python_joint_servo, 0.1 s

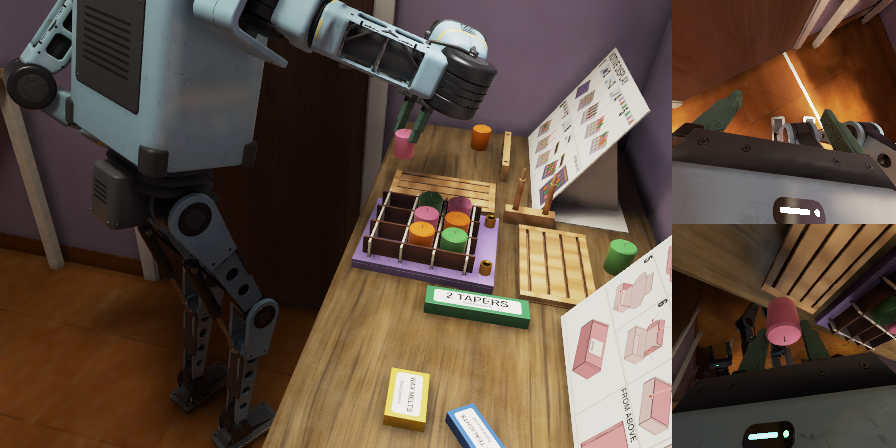R joints 68 60 -65 108 -90 99 62, 353 -311 922, -35 10 -93, -27 -96 0, 45. L joints -36 8 -11 109 0 -25 3, 138 196 638, 52 -16 -84, -18 -98 7, 110. Torso joints 492. Base. Camera -601 -1012 1447, 60 57 -55, 70 -71 3
right.servo_j([1.182, 1.048, -1.135, 1.892, -1.570, 1.731, 1.074])
right.gripper.move(0.045)
left.servo_j([-0.632, 0.140, -0.183, 1.897, -0.007, -0.442, 0.052])
left.gripper.move(0.110)
torso.move(0.492)
base.move(0.000, 0.000, 0.000)

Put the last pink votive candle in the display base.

right.servo_j([1.120, 1.212, -1.117, 2.029, -1.537, 1.682, 1.061])
right.gripper.move(0.035)
